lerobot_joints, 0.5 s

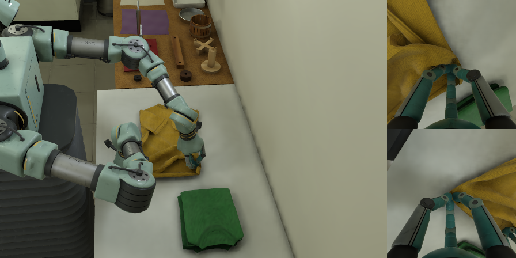R joints 82 27 -110 122 -134 79 -118, 365 -58 828, 1 14 -99, 96 26 4, 0, tips 0 -7 148, 7 5 148, -8 1 146. L joints 86 2 -114 65 -112 67 49, 606 -23 822, 21 -7 -97, 98 0 21, 0, tips 0 4 148, 5 -5 148, -6 -5 148. Torso joints 381. Base. Camera 377 -986 1995, 15 69 -71, 99 -15 6
{"right_j1.pos": 81.9, "right_j2.pos": 27.0, "right_j3.pos": -109.8, "right_j4.pos": 122.4, "right_j5.pos": -133.6, "right_j6.pos": 78.5, "right_j7.pos": -117.5, "right_grip.pos": 0, "right_thumb_x.pos": 0.0, "right_thumb_y.pos": -6.6, "right_thumb_z.pos": 147.7, "right_index_x.pos": 7.2, "right_index_y.pos": 5.5, "right_index_z.pos": 148.2, "right_middle_x.pos": -8.0, "right_middle_y.pos": 0.9, "right_middle_z.pos": 146.4, "left_j1.pos": 85.7, "left_j2.pos": 2.3, "left_j3.pos": -114.4, "left_j4.pos": 64.8, "left_j5.pos": -112.5, "left_j6.pos": 66.9, "left_j7.pos": 48.6, "left_grip.pos": 0, "left_thumb_x.pos": 0.0, "left_thumb_y.pos": 4.1, "left_thumb_z.pos": 147.8, "left_index_x.pos": 4.9, "left_index_y.pos": -4.9, "left_index_z.pos": 148.4, "left_middle_x.pos": -5.8, "left_middle_y.pos": -4.5, "left_middle_z.pos": 147.6, "t1.pos": 380.7, "forward.pos": 0.0, "left.pos": 0.0, "turn_left.pos": 0.0}

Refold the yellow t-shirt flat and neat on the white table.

{"right_j1.pos": 81.9, "right_j2.pos": 27.0, "right_j3.pos": -109.8, "right_j4.pos": 122.4, "right_j5.pos": -133.6, "right_j6.pos": 78.5, "right_j7.pos": -117.5, "right_grip.pos": 11, "right_thumb_x.pos": 0.0, "right_thumb_y.pos": 12.6, "right_thumb_z.pos": 136.3, "right_index_x.pos": -16.7, "right_index_y.pos": -9.6, "right_index_z.pos": 131.2, "right_middle_x.pos": 13.9, "right_middle_y.pos": -8.2, "right_middle_z.pos": 131.7, "left_j1.pos": 84.2, "left_j2.pos": -1.8, "left_j3.pos": -113.5, "left_j4.pos": 56.3, "left_j5.pos": -110.4, "left_j6.pos": 67.4, "left_j7.pos": 43.8, "left_grip.pos": 16, "left_thumb_x.pos": 0.0, "left_thumb_y.pos": -15.5, "left_thumb_z.pos": 136.3, "left_index_x.pos": -18.9, "left_index_y.pos": 10.9, "left_index_z.pos": 129.7, "left_middle_x.pos": 17.8, "left_middle_y.pos": 10.2, "left_middle_z.pos": 130.5, "t1.pos": 380.7, "forward.pos": 0.0, "left.pos": -0.2, "turn_left.pos": 0.0}
